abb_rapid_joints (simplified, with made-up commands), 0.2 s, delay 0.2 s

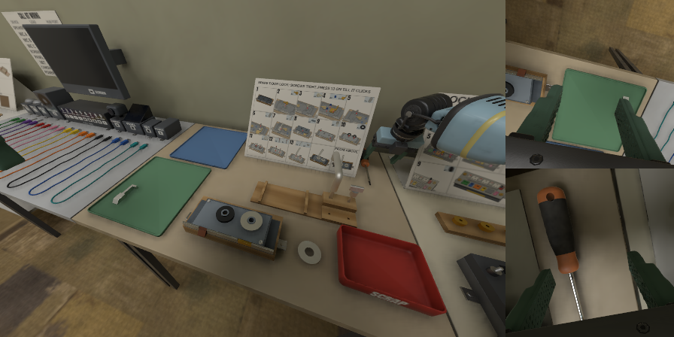R joints 128 49 -99 59 -93 72 32, 685 -487 55, 30 -10 -95, -36 -93 -1, 77. L joints 159 58 -86 108 -58 115 -141, 402 298 305, 1 0 -100, 34 94 0, 56. Torso joints 329. Base. Camera 223 -5 418, 76 -4 -65, -5 -100 0
T_ROB_R: MoveAbsJ [128.2,49.4,-99.3,59.1,-93.1,71.8,31.7], v10, fine, tool0;
T_ROB_R: g_MoveTo 76.9;
T_ROB_L: MoveAbsJ [158.9,57.6,-85.5,108.2,-58.3,115.4,-140.9], v10, fine, tool0;
T_ROB_L: g_MoveTo 56.4;
Set_torso [329.0];
Set_base [0.0,0.0,0.0];

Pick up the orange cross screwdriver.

T_ROB_R: MoveAbsJ [124.5,45.6,-98.9,53.1,-92.6,68.8,29.4], v150, fine, tool0;
Set_base [-0.1,0.1,0.0];
